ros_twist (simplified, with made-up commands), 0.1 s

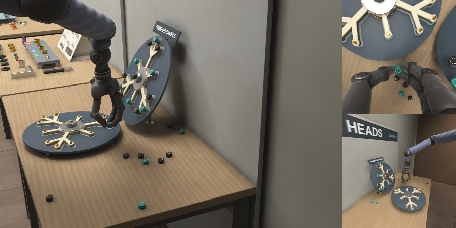R 554 -616 118, 7 -2 -100, 97 -24 7, 8, tips 0 -21 175, 15 8 177, -15 11 177. Base. Camera -595 -1781 822, 73 56 -39, 60 -80 -2

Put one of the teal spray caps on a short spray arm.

twist: {linear: {x: -0.027, y: 0.230, z: 0.043}, angular: {x: -0.07, y: -0.06, z: -0.01}}
gripper: {position: 0.000}
thumb: {thumb_x: 0.000, thumb_y: -0.016, thumb_z: 0.014}
index: {index_x: 0.000, index_y: 0.000, index_z: 0.000}
middle: {middle_x: 0.000, middle_y: -0.017, middle_z: -0.007}
cmd_vel: {linear: {x: 0.000, y: 0.000}, angular: {z: 0.00}}
